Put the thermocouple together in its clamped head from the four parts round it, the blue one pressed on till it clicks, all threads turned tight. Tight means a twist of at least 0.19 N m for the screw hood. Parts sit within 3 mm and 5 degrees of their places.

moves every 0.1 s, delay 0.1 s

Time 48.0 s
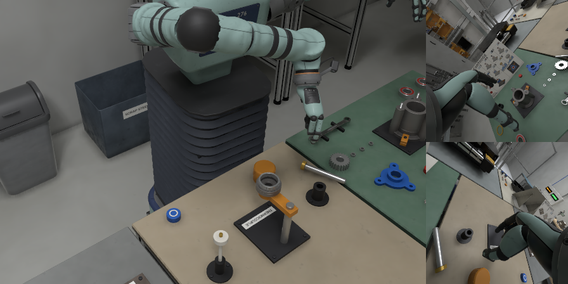C541 R559687474500600500505500400026t513513605i513566605m505537562e491616470 L627644551500600500447500585080t513510603i518411604m503410605e620639634

R503529523500518500500i500500501m500500501
R503530521500518500500i500500501
R502532519500518500500i500501500
R502533516500517500500i500500499e522532511
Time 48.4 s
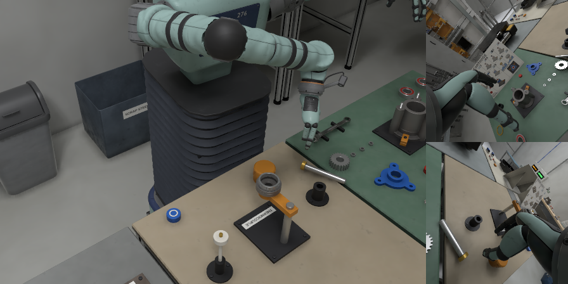C541 R561701483500600500476500403026t513513605i513566606m505537563e505625476 L627644551500600500447500585080t513510603i518411604m503410605e620639634

R501529511500515499500
R500525507500513499500
R499517504500509500500
R499509502500505500500
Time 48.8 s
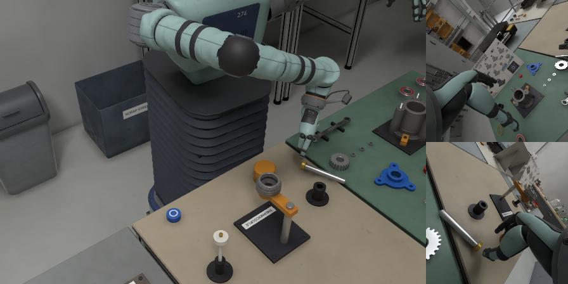C541 R562714488500600500455500410026t513513605i513566605m505537563e512637480 L627644551500600500447500585080t513510603i518411604m503410605e620639634

hold
hold
hold
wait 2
R498498500
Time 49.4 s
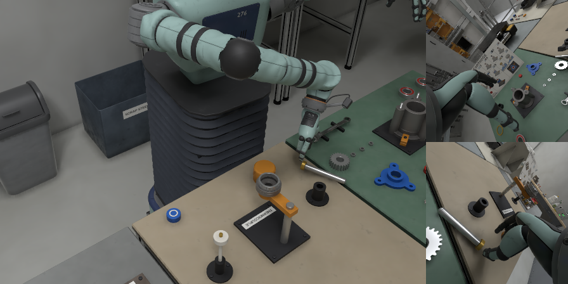C541 R562716488500600500453500412026t513513605i513566605m505537563e514639481 L627644551500600500447500585080t513510603i518411604m503410605e620639634

R498497500
hold
hold
hold
R499509501
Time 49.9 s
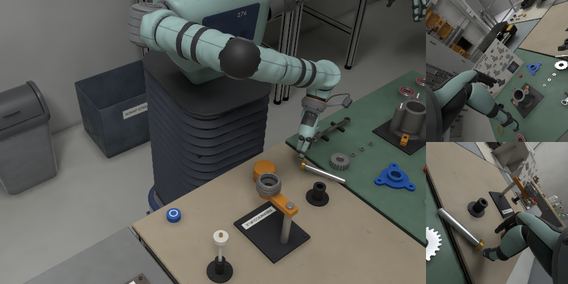C541 R562715488500600500453500412026t513513605i513566605m505537563e513639480 L627644551500600500447500585080t513510603i518411604m503410605e620639634

R500519501
R501521500
R500518500
R499513501
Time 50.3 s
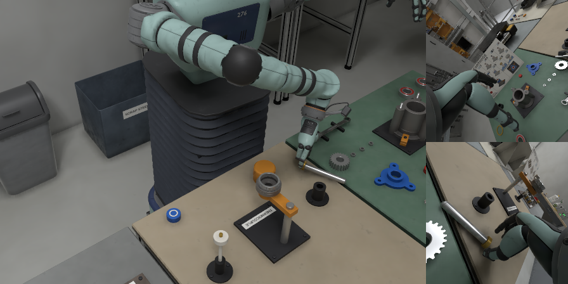C541 R563723488499600500453500412026t513513605i513566605m505537563e515644481 L627644551500600500447500585080t513510603i518411604m503410605e620639634

R499509500
R499504500
hold
hold
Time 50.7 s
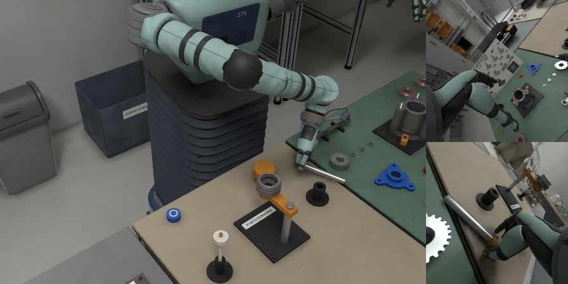C541 R563727488500600500453500412026t513513605i513566605m505537563e515648482 L627644551500600500447500585080t513510603i518411604m503410605e620639634

Rt500503500i500498500
Rt500505500i500495500
Rt500505500
Rt500505500i500496500
Rt500504500i500496501
Rt500504500
